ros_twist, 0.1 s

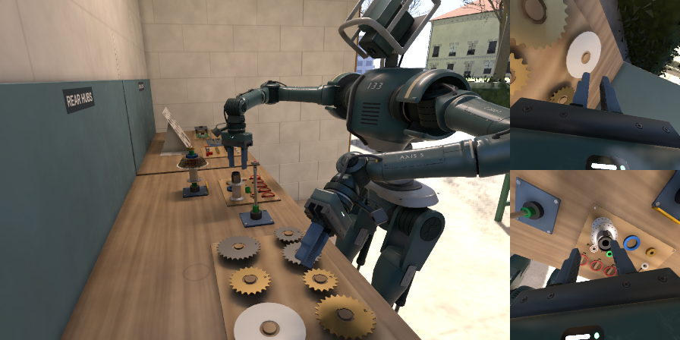R 501 -175 144, 0 0 -100, 63 -78 0, 50. L 484 420 130, 66 38 -64, 56 32 77, 18. Base. Camera 682 866 453, -22 -93 -30, -97 24 -2

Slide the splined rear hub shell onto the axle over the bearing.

right_twist: {linear: {x: 0.006, y: -0.030, z: -0.078}, angular: {x: 0.02, y: 0.00, z: -0.11}}
right_gripper: {position: 0.050}
left_twist: {linear: {x: 0.000, y: 0.000, z: 0.000}, angular: {x: 0.00, y: 0.00, z: 0.00}}
left_gripper: {position: 0.018}
cmd_vel: {linear: {x: 0.000, y: 0.000}, angular: {z: 0.00}}
